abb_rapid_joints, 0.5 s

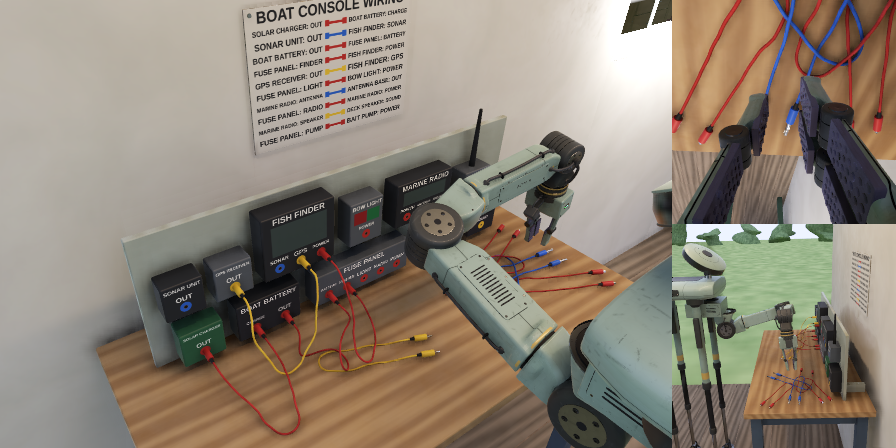R joints -7 104 79 99 -100 -88 -11, 605 -392 129, 10 -19 -98, 99 14 7, 23. Torso joints 610. Base. Camera 52 596 853, 67 -48 -56, -58 -82 1
MoveAbsJ [-7.5,104.5,78.6,99.0,-100.0,-88.1,-11.4], vmax, fine, tool0;
g_MoveTo 22.7;
Set_torso [610.3];
Set_base [0.0,0.0,0.0];

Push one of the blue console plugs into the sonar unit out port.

MoveAbsJ [3.1,99.4,84.4,91.3,-94.7,-83.5,0.5], vmax, fine, tool0;
